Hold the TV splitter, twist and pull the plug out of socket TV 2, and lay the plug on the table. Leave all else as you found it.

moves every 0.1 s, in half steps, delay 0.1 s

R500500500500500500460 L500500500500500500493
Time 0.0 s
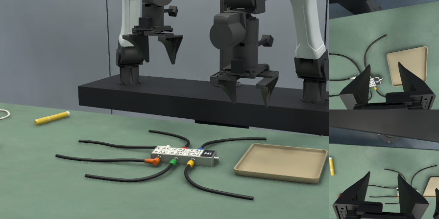C514 R496558614500600499587499450075 L547575557500600500587500450075

R503502488498500500460 L494502500500492502500
R508506470494498498460 L484504497502478506500
R511512447490498495500 L472508496503464510500
R516518427486496495500 L464510492507450512500
R519524411484494493500 L459512486509438515500
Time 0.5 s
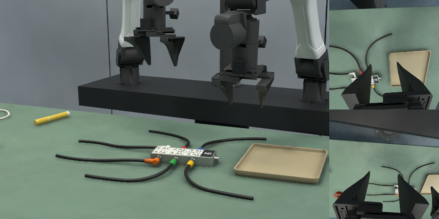C514 R497560608502600495587496451066 L544576557495600500593505465068

R520530403482494493471 L453512479511430517500
R518534399482494493500 L449510475513426519500
R516536397482494493500 L448508469515424519500
R516538397480494493500 L450506465517426517500
R514542399480494493500 L452504461521426517500
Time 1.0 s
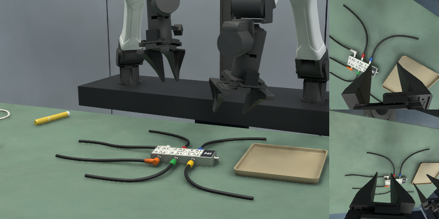C514 R502567585508598481589484456035 L533579552481598503596518522068

R512546403480494493500 L454504457523428517500
R509548408482494495500 L458506456523430515500
R509548416484494495500 L464506456523436513500
R508546422486494497500 L470506458523442511500
R506546434488494497500 L476508461522450509500
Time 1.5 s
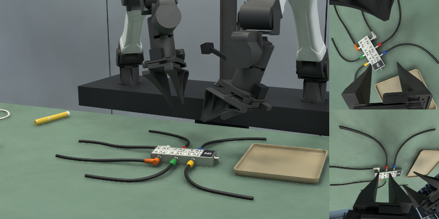C514 R504576565513594468589475463026 L524580543467594505569520570068

R505544446490496497500 L482512465520456509500
R504542458492496498500 L486516469518462507500
R504538466 L490518473516468505500
R501534478 L493522482514476503500
R499528486 L497524486510484501500
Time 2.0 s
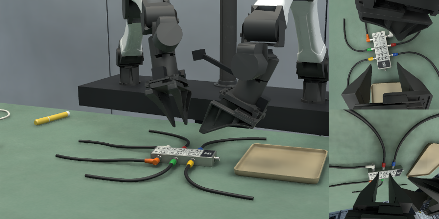C514 R506586553515591461590471468026 L520583535459591507538510592068

R498520494 L499520490506490500500
hold
R498508498 L500504498502498500500
L500504500
hold
R498514496 L504518498
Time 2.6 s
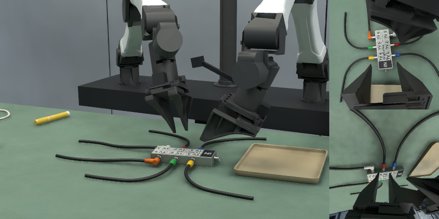C514 R506588552516591461590471468026 L520586534459591507533507594068

R501526490502498498500 L504542500500498500500
R503532484502496496500 L506562504500498498500
R503532486500496496500 L508568504500498496500
R503524490500496496500 L506554502500498496500
R502514494 L504536500
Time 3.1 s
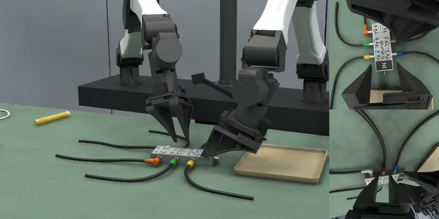C514 R507594549518591462590469469026 L520596534459591507532508594068

L502520500
hold
R498506498 L504510502
hold
L500510506502500498460
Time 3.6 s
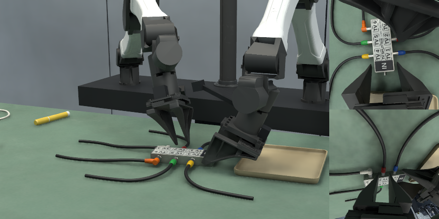C514 R507595549519591462590469470026 L520599534459591506532508594068

R500514500 L500508504502500498460
R504532502502502500500 L502508500502498498460
R502540502504502500500 L502506500500498498460
R502532502504502500500 L500506502500500498490
R502520500 L502506500500498498490
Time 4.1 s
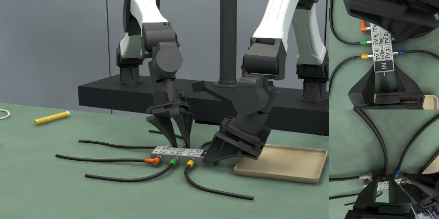C514 R508599549519591463590469469026 L520599534460591506532508594050

L502506500500498498490
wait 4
R504510500502500502474 L529540514505498482500
R504510500502498502500 L551568523508498468500
L552572529508498466500
R500510500
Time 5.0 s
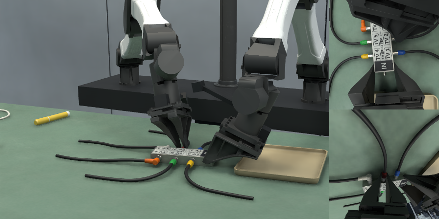C514 R509599549518591463590469469012 L521600534461592506532507594050

hold
hold
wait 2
R518504529509496488500 L579598515505490454500
R535498556517494475500 L600620502499484442500
R553494583528492464500 L597618484493478442500
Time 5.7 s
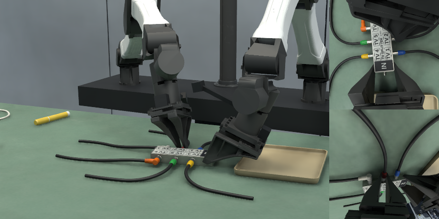C514 R509599549519591463590469470012 L521600534461592506531507595050

R570490608536488458500 L590612463489472445500
R580486615537484450500 L587610453485470447500
R585484621539482442500 L585608447483468449500
R587480619537480442500 L583608445
R590478615535478444500 L583608445
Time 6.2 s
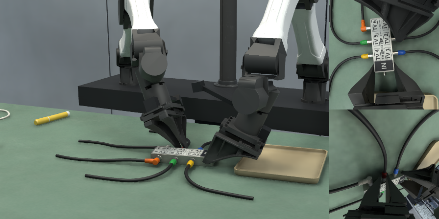C514 R509599550537583459580449470012 L521600533461592505531508595050

R590476611535476444500
R588474609535474446500
R588478611540474466500
R586482615547472489500
R581484617552472503500
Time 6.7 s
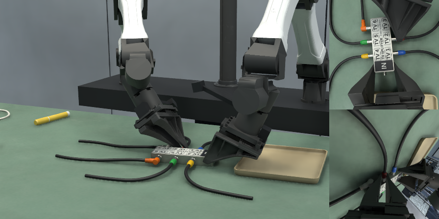C514 R510598550551573455570434472012 L522600534461592506531507595050

R577486619554472505500
R575486621554474505500
R573486622556476507500
R569488624555476511500 L580604440481466451500
R565488624555478511500 L578600438481466453500
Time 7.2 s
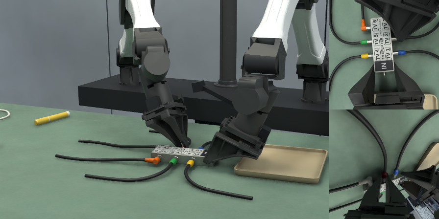C514 R510599551531587462584456468012 L522600534461592506531507595050

R565488624554480501500 L578600438
hold
hold
R560488604539484484500
hold
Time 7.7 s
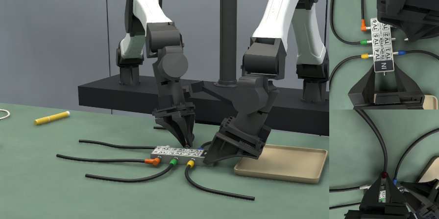C514 R514599560523595478590471467012 L521600533461592505528507596050

hold
R501486514
hold
hold
hold
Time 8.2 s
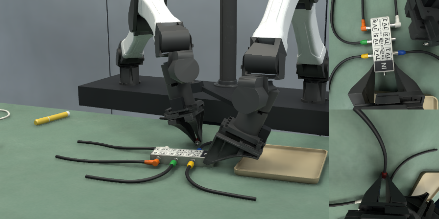C514 R518599567526596487590471468012 L521600532461592504527507596050

R493486488490494503500 L571590456484478457500
R481488475481490509500 L560578461486480463500
R472494468475488515500 L550562467490484469500
R474500470473486516500 L538548474491488477500
R475504477475488515500 L525534481495492484500
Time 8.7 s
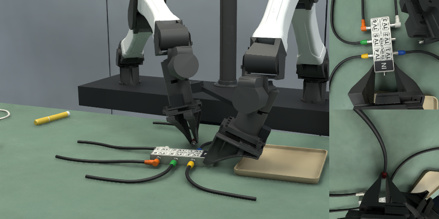C514 R515599563521595478594474477012 L521600532461592504528507596050

R483506483479490513500 L515520489496494492500
R491504489485492509500 L506514492498496494500
R494506494 L504508496500498496500
R496506498496498504500 L506508494
hold
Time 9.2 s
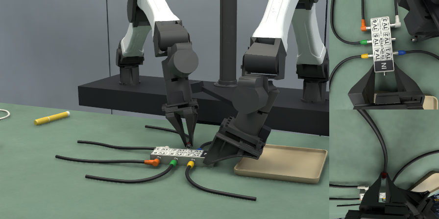C514 R512600560516593468597479486012 L520599533460592505528507596050

hold
R500500500500500500500
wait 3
R500500500500500500516 L504508494500498498516
hold
hold
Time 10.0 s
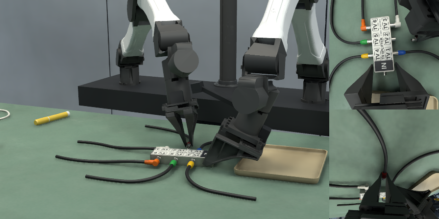C514 R512600560517593467596477485022 L521600533460592505528507596066

hold
R494500502 L502504496
R490486503500500506500 L506486498
R488464507 L514464499
R481438515 L522436505498498498500
R482416527 L531418510
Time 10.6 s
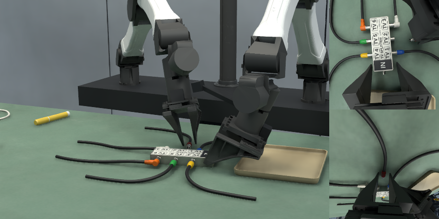C514 R512598560516593468597479486028 L522597533461592506528506596066

R474414541 L545418519
R465422552 L557432527498500498500
R463446550 L556456531
R468470542 L545474527
R480488529 L529488516
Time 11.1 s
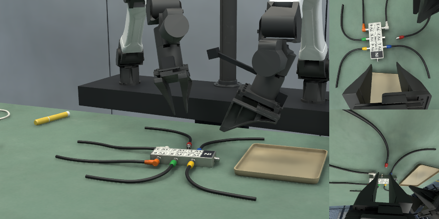C514 R506581569515593466597479486028 L532581538461592504527507596066

R491494516
hold
hold
hold
hold
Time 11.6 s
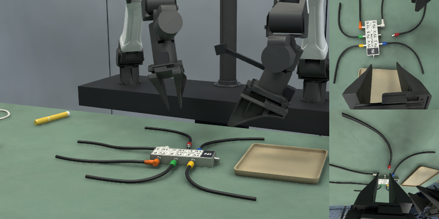C514 R504580573515593467597480486028 L535580540462592504527507596066

hold
hold
hold
hold
hold
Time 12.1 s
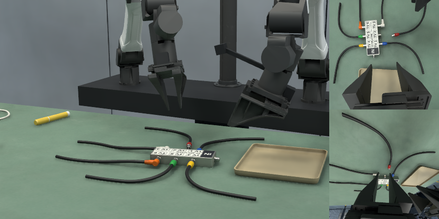C514 R504580573515593467597480486028 L535580540462592505527506596066

done
